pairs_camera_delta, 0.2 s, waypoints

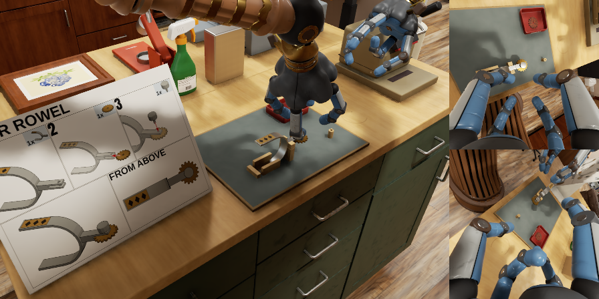R 364 -222 1084, -54 84 6, -66 -47 59, 65, tips 0 -42 179, 109 0 179, 0 42 179, 26 0 113. L 177 -75 919, 20 48 85, 31 -86 41, 60, tips 0 40 179, 40 0 179, 0 -40 179, -40 0 179. Camera 1572, 0 -78 -62

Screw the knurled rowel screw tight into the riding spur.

R: position x=+0 y=+0 z=+0 rotation rx=+0.0 ry=+0.1 rz=+0.0 grip=+1 thumb thumb_x=+0 thumb_y=+0 thumb_z=+0 index index_x=+0 index_y=+0 index_z=+0 middle middle_x=+0 middle_y=+0 middle_z=+0 ring ring_x=+0 ring_y=+0 ring_z=+1 | L: position x=-1 y=+7 z=-28 rotation rx=+9.9 ry=+4.6 rz=-0.9 index index_x=+0 index_y=+0 index_z=+0 middle middle_x=+0 middle_y=+0 middle_z=+0 ring ring_x=+0 ring_y=+0 ring_z=+0
